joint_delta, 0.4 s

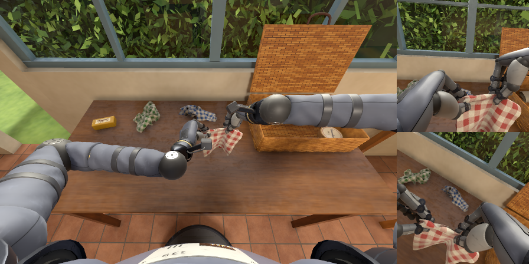R joints 97 51 -109 124 50 -52 87, 494 -110 250, -3 26 -96, 99 13 1, 2, tips 17 33 126, 22 50 125, 4 50 125, -12 48 122, -27 49 109. L joints 59 30 -93 128 -11 -80 130, 474 -33 247, 43 -60 -67, -90 -29 -31, 0, tips 15 -37 125, 20 -51 126, 5 -50 126, -13 -47 121, -28 -49 109. Torso joints 788. Base. Head 0 52. Camera 125 0 692, 62 0 -79, 0 -100 0

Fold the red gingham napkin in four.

R505513495494519517464498t498507498i499495498m500498499r500500500l500500500 L500502500501500499500500t503470487i499517493m500508496r500500500l500499500 B500500500
